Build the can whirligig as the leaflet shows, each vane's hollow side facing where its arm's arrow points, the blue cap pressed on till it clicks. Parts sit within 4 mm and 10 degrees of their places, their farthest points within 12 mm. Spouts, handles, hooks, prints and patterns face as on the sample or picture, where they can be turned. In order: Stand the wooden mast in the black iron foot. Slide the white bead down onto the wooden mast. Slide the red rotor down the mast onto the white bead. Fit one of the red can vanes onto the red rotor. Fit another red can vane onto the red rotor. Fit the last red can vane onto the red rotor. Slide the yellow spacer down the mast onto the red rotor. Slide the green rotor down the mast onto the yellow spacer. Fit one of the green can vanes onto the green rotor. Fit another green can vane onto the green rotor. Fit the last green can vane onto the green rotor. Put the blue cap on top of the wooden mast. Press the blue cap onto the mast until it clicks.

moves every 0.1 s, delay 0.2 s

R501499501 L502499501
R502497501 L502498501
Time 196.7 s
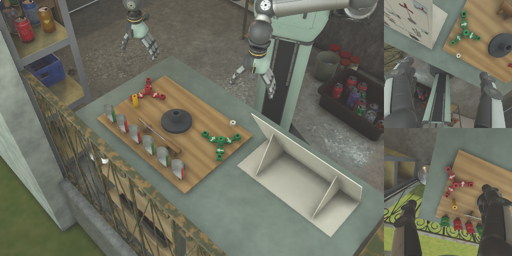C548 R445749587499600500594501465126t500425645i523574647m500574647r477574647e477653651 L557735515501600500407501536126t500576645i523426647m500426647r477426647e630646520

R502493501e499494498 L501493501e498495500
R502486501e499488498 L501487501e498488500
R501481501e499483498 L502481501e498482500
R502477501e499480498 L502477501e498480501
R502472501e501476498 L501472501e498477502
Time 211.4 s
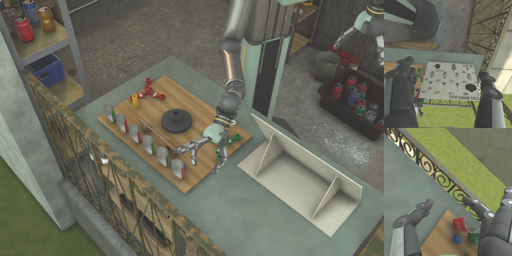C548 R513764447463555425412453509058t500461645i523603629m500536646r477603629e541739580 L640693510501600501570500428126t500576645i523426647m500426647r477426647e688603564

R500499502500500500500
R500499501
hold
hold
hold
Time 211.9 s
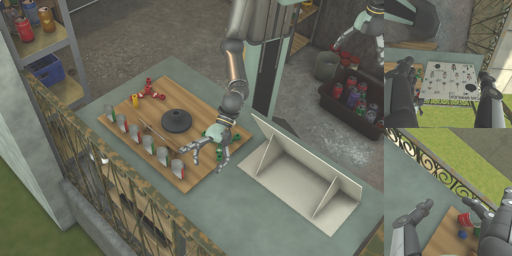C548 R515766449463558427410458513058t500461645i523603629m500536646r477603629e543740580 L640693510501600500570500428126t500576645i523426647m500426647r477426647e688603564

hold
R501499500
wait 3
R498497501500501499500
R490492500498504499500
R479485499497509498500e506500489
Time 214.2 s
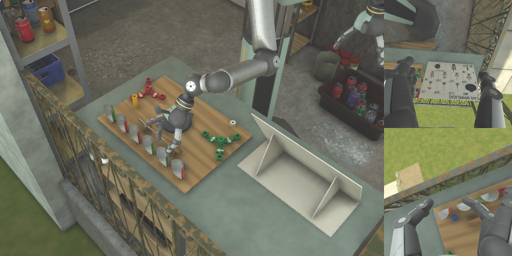C548 R479757465458582461454517587058t500461645i523603629m500536646r477603629e569723534 L640693510501600500570500428126t500576645i523426647m500426647r477426647e688603564

R538510495499501483500e511475479
R534506495499500486500e509478483
R529504496499500489500e508481486
R522502497499500492500e505487491
R513500498500499495500e502492494
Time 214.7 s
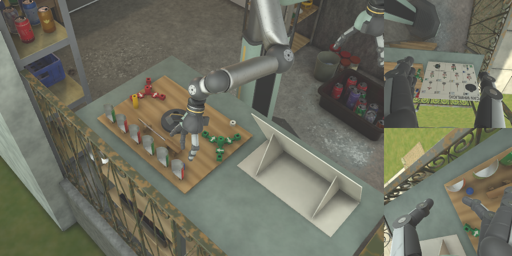C548 R499764462483590460464532587058t500461645i523603629m500536646r477603629e578709522 L640693510501600500570500428126t500576645i523426647m500426647r477426647e688603564

R505499500
R501499501500500499500
hold
hold
hold
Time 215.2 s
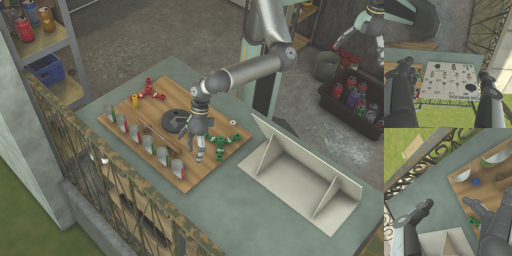C548 R503765461490591459466535587058t500461645i523603629m500536646r477603629e579705519 L640693510501600500570500428126t500576645i523426647m500426647r477426647e688603565

R498498502500501500500
R491496504500503501500
R480493506500505501500e491492492
R469490510500509501500e485486486
R460487514500512500500e479482482
R454486519501515499500e473478480
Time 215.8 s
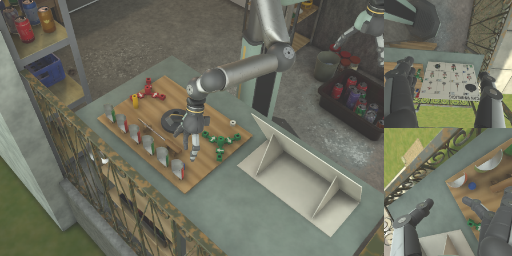C548 R497763463486591460471535589058t500461645i523603629m500536646r477603629e577704518 L640693510501600500570500428126t500576645i523426647m500426647r477426647e688603564

R451486525502518498500e468472479
R452488531502520496500e464469480
R456492536501520494500e461465482
R462496539502521492500e457463486
R472501540502521489500e456462490
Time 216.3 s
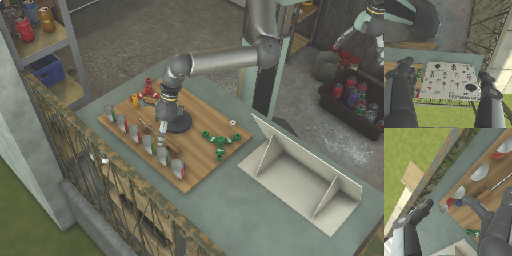C548 R471757476479592468503533594058t500461645i523603629m500536646r477603629e561691507 L640693510501600500570500428126t500576645i523426647m500426647r477426647e688603564

R482505540501520486500e452462495
R494509536500518484500e453464500
R504512531500517482500e453466505
R513512524499515481500e454471510
R519511516498512481500e458475513
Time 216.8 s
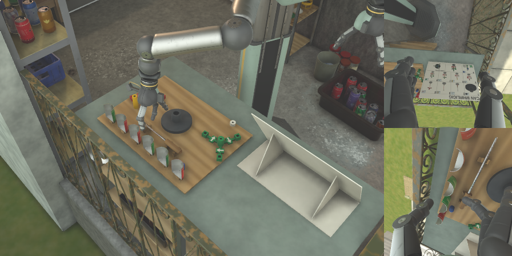C548 R460760495491596475541527587058t500461645i523603629m500536646r477603629e536670503 L640693510501600500570500428126t500576645i523426647m500426647r477426647e689603564

R523509510498509482500e461477515
R524507505497507483500e468483515
R523504502497506485500e472487515
R520502500497504488500e477491512
R515500498497503491500e483494510
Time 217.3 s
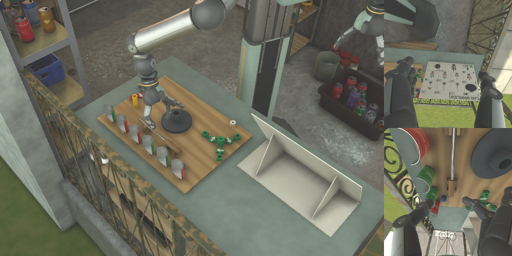C548 R473768502521593469566509574058t500461645i523603629m500536646r477603629e514656510 L640693510501600501570500428126t500576645i523426647m500426647r477426647e689603565

R511500499498502494500e489497508
R506499500499501497500
hold
hold
hold
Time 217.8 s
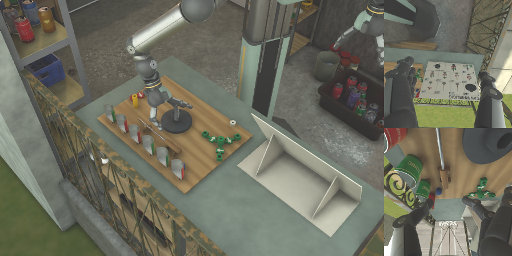C548 R479768501531588465570504571058t500461645i523603629m500536646r477603629e507653515 L640693510501600500570500428126t500576645i523426647m500426647r477426647e689602564

hold
R500505501t500503500m500497500e495501503
R499512500t500506500m500494500e490504506
R497523498t500510500m500490500
R497531497t500511500m500489500
R500533495t500512500m500488500
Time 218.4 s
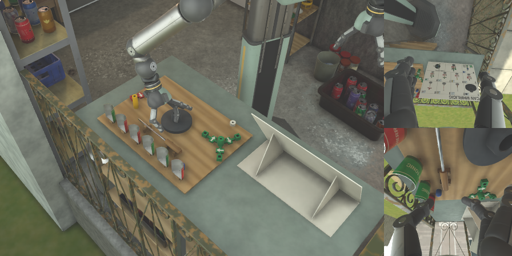C548 R479770501531588465570504571055t500462645i523603629m500535646r477603629e505653516 L640693510501600500570500428126t500576645i523426647m500426647r477426647e689602564

R503530493t500512500m500488500e498527504
R506525493t500512500m500489500e515535494
R508520494t500502499m500497499e521537491
R509516495t500510497i500496503m500486495r500496503e517530495
R506511497t500502500i500499500m500498500r500499500e511520498
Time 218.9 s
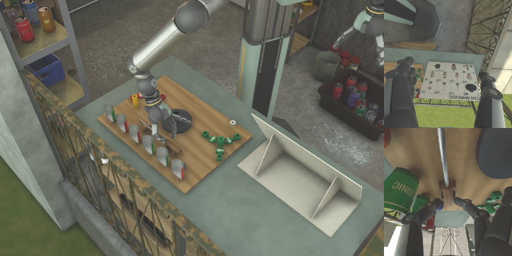C548 R478788497531588465570504571020t500479645i523603629m500517647r477603629e503668519 L639693510501600500570500428126t500576645i523426647m500426647r477426647e689603565

R503505499t500501500i500501499r500501499e507511499
R502504500t500509497i500499501m500487495r500499501e502506500
Rt500518492i500497503m500473486r500497503
Rt500522490i500494505m500469482r500494505
Ri500494505m500469483r500494505
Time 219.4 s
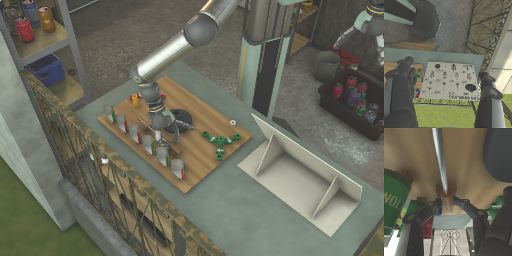C548 R481793495531588465570504571017t500480645i523602630m500515646r477602630e509677517 L640693510501600500570500428126t500576645i523426647m500426647r477426647e688603564

Ri500494505r500494505
Ri500493505m500469483r500493505
Ri500493504r500493504
Ri500493504r500493504
Ri500493504r500493504
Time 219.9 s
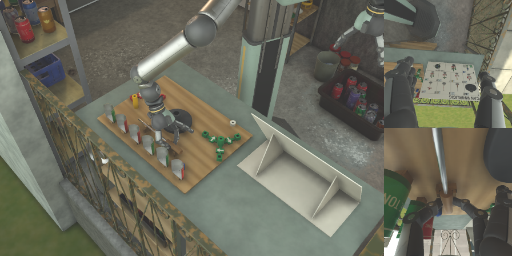C548 R481793495531588465570504571016t500481644i523593637m500515645r477593637e509677517 L640693510501600500570500428126t500576645i523426647m500426647r477426647e688603564

Ri500493504r500493504
Ri500493504r500493504
R501499501
R501494501i500496502r500496502
R501488501
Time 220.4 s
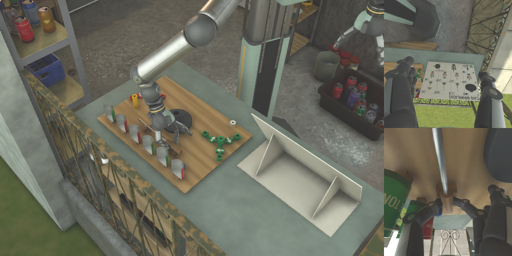C548 R481793495531588465570504571016t500481644i523582643m500515645r477582643e509677517 L640693510501600500570500428126t500576645i523426647m500426647r477426647e688603564

R501482502503501503500t500519492m500472485
R502479503506501506500t500513495i500498501m500480491r500498501
R503477503509502509500t500510497i500498501m500484494r500498501
R502477505512503511500i500499500r500499500
R502477506513503511500t500513495m500480491
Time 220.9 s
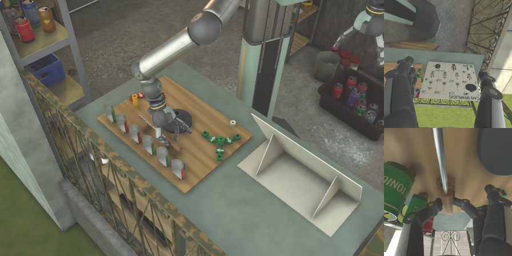C548 R481787495527591469571504571016t500481644i523578645m500515646r477578645e514670512 L639693510501600500570500428126t500576645i523426647m500426647r477426647e689603565

R502478508513503512500t500516494m500477489
R502479509513503512500t500518493m500474487
R503480510513503512500t500520492m500471485
R503481512513503511500t500521491m500469483
R503481513514503511500
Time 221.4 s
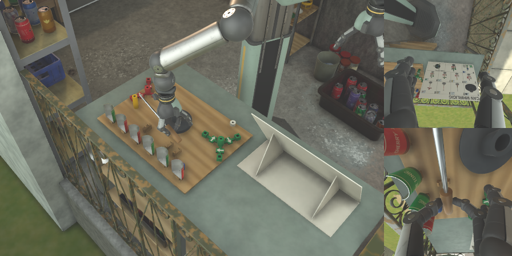C548 R482775499505599490574503567016t500481644i523577645m500515646r477577645e537660501 L640693510501600501570500428126t500576645i523426647m500426647r477426647e688603565

R503482513514503511500t500520491
R504484514513503511500
R504485516514503511500m500470484
R503486516514503511500
R503487518514503510500
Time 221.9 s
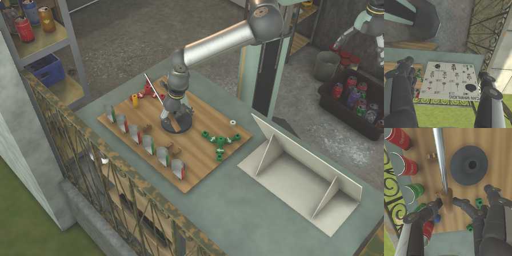C548 R483767505487598513577502564016t500482644i523577645m500515646r477577645e558658499 L640693510501600501570500428126t500576645i523426647m500426647r477426647e688603565

R503490519514503510500
R503493519514503510500
R503495520514503510500
R504499521514503510500
R504502521515503510500
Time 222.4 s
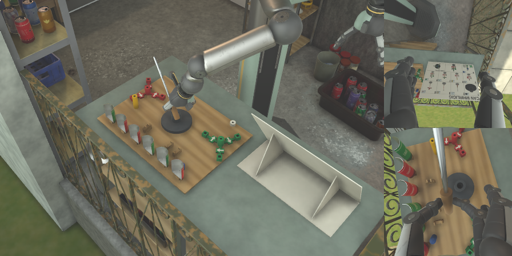C548 R484760514470587539581501559016t500482644i523577645m500515646r477577645e572663501 L640693510501600500570500428126t500576645i523426647m500426647r477426647e688603565

R503505521515503509500
R503509520515504509500
R502513517514503509500
R502515514514503509500
R502514510512503507500
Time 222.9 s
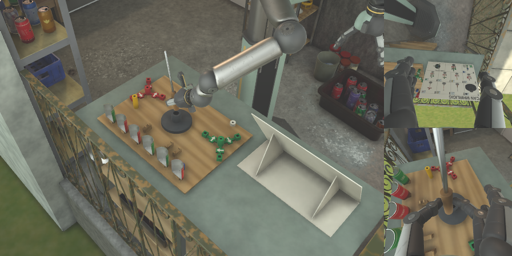C548 R485762527458563565584500554016t500482644i523577645m500515646r477577645e577675504 L640693510501600500570500428126t500576645i523426647m500426647r477426647e688603565

R501512505508502504500
R501510503504501502500
R501508502501500501500
R501507502
R501506502
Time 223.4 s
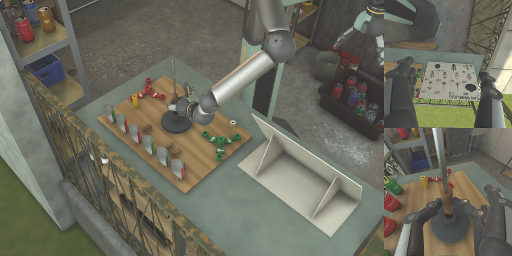C548 R486769531456546577586500550016t500482644i523577645m500515646r477577645e571684506 L640693510501600500570500428126t500576645i523426647m500426647r477426647e688603565

hold
R500500501
hold
hold
Rt500519492
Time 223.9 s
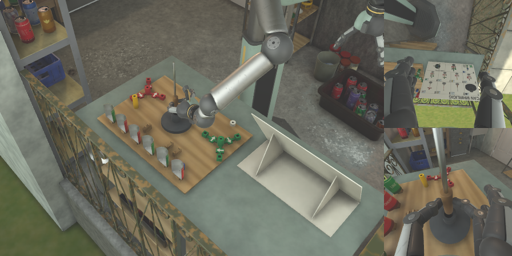C548 R486772531455545577586500550016t500482644i523577645m500515646r477577645e570686506 L640693510501600500570500428126t500576645i523426647m500426647r477426647e688603565

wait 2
R502501499
R503503498499500500500
R502504499
R500506501
R500508502
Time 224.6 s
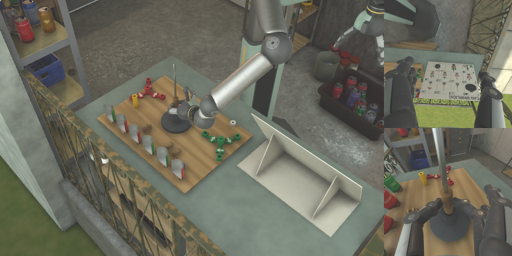C548 R486773530455546577586500550016t500481644i523577645m500515646r477577645e570686506 L640693510501600500570500428126t500576645i523426647m500426647r477426647e688603565

R501509502
R502514501
R501519501
R500518501
R498512502t500518492m500476487
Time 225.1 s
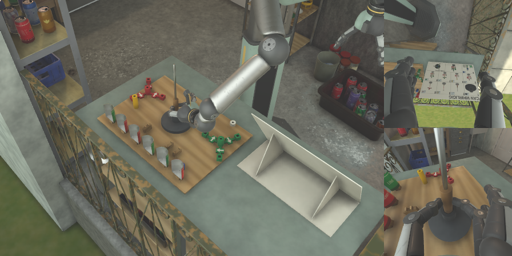C548 R487778530455546577586501550013t500482644i523577645m500513645r477577645e567688507 L640693510501600500570500428126t500576645i523426647m500426647r477426647e688603564

R499505502t500512495i500501500m500487494r500501500
R502503503t500510497m500491498
Rt500508497m500493498
Rt500495503i500524484m500512507r500524484
R500502504500500499500t500497502m500510506
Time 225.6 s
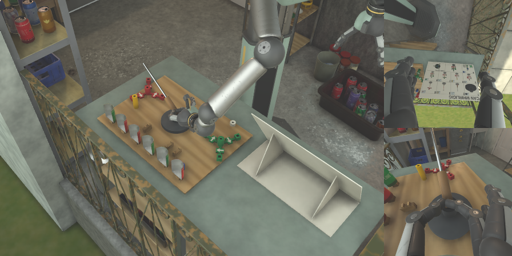C548 R486782529455546577586501550000t500488643i523578645m500500640r477578645e564691508 L640693510501600500570500428126t500576645i523426647m500426647r477426647e688603564

Rm500514507
Rt500500501m500516507
R500499502500500500500i500503498m500518508r500503498
Rt500501500m500520508
Rm500520508
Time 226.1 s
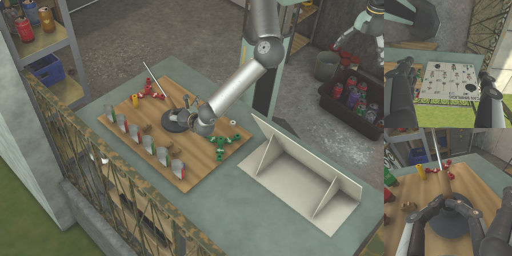C548 R486782529455546577586501551000t500485645i523602630m500502642r477602630e564691508 L640693510501600500570500428126t500576645i523426647m500426647r477426647e688603564

R502500503m500519506
Rm500519506
Rm500518505
Rm500516504
hold
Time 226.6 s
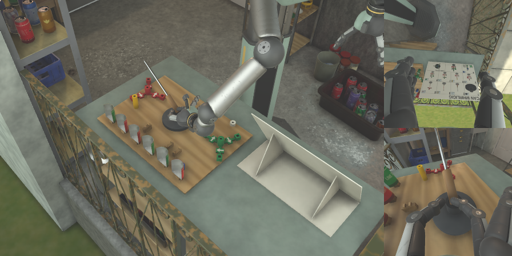C548 R486782529455545577586501551009t500485645i523603629m500512646r477603629e564690508 L640693510501600500570500428126t500576645i523426647m500426647r477426647e688603565

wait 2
Rm500512503
R501500504m500511503
hold
R501499505m500510503
R500498505m500509503
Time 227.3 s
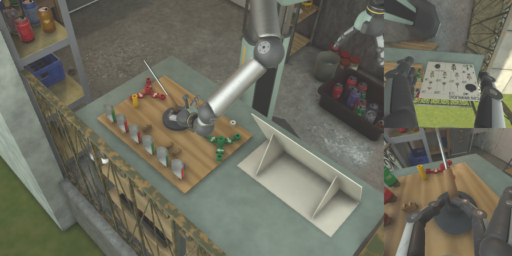C548 R486782529455546577586501551013t500485645i523603629m500516647r477603629e564690507 L640693510501600500570500428126t500576645i523426647m500426647r477426647e688603565

Rm500508502
R499499504m500506502
R499499504m500504501
R499499504m500502501
R499500504m500499500
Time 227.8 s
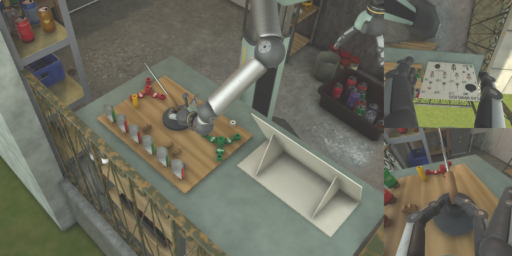C548 R485781530455545577586500550016t500485645i523603629m500519648r477603629e564690507 L640693510501600500570500428126t500576645i523426647m500426647r477426647e688603565

R499500503m500497500
R499500503m500496500
Rm500495499
Rm500495499
Rm500495499
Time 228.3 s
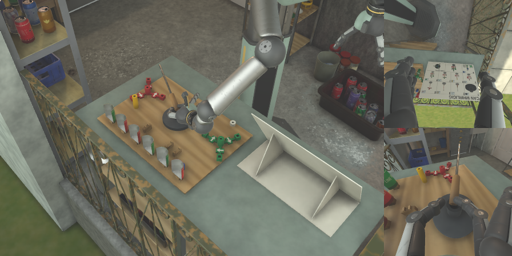C548 R485780531455545577586500550016t500485645i523603629m500519648r477603629e565690507 L640693510501600500570500428126t500576645i523426647m500426647r477426647e688603564

Rm500497499
hold
hold
hold
hold
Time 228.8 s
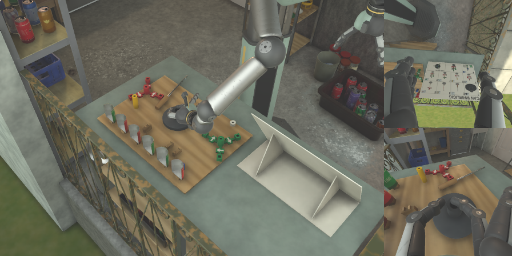C548 R485780531455546577586500550010t500485645i523603629m500513647r477603629e565690508 L640693510501600500570500428126t500576645i523426647m500426647r477426647e688603565

hold
R501499501
hold
R501496501t500497500m500503500
R501490501499500500500t500493500m500507500
R500486502497503498500t500490500m500510500
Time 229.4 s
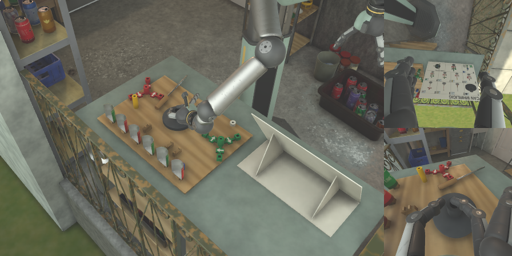C548 R485780531455546577586500551010t500485645i523603629m500513647r477603629e565690507 L640693510501600500570500428126t500576645i523426647m500426647r477426647e688603565

R498484505493506496500t500489500m500511500
R496483508490509494500t500491500m500508500
R496485510488511493500
R494486512487511493500
R493487513486511494500
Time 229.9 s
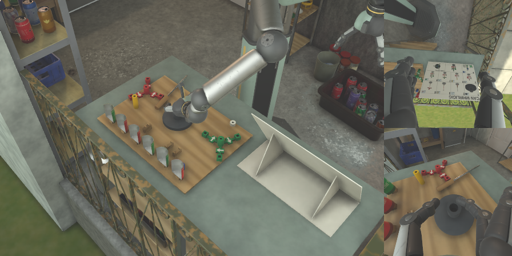C548 R484773532466557575591500542034t500473645i523603629m500525647r477603629e565682504 L640693510501600500570500428126t500576645i523426647m500426647r477426647e688603564

R494490514486511494500
R494491515486511494500
R493493516486511495500
R493494516486511496500
R492496516486511497500
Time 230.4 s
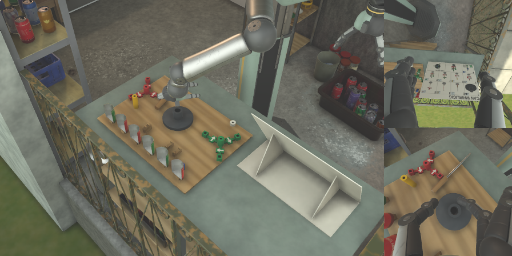C548 R481768539488578561597497522037t500471645i523603629m500526647r477603629e554669501 L640693510501600500570500428126t500576645i523426647m500426647r477426647e688603565

R492498517486511497500
R493500517485511497500
R493502516485511498500
R493503516485511499500
R494505516485511499500
